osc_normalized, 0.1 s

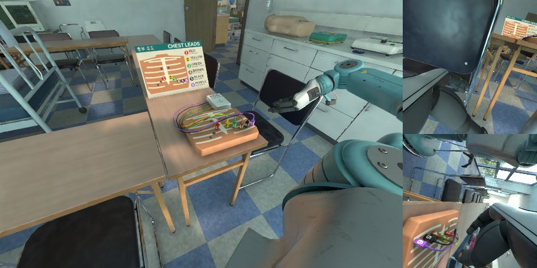R 330 -606 889, 82 7 -56, -8 100 0, 21, tips 15 22 124, 15 73 125, 6 43 73. L 208 114 569, 6 -82 -56, -100 -7 -1, 96, tips 15 12 123, 21 -106 124, 4 -106 125. Base. Head -48 42. Camera 208 -62 1188, 50 -55 -67, -74 -67 0

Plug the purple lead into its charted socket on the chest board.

[-0.034, 0.011, 0.035, 0.000, 0.000, 0.000, 0.40, 0.000, -0.036, -0.001, 0.005, 0.035, -0.001, 0.000, 0.000, 0.000, 0.000, 0.000, 0.000, 0.000, 0.000, 0.000, -1.00, 0.000, 0.000, 0.000, 0.000, 0.000, 0.000, 0.000, 0.000, 0.000, 0.000, 0.000, 0.000, 0.000, 0.000]
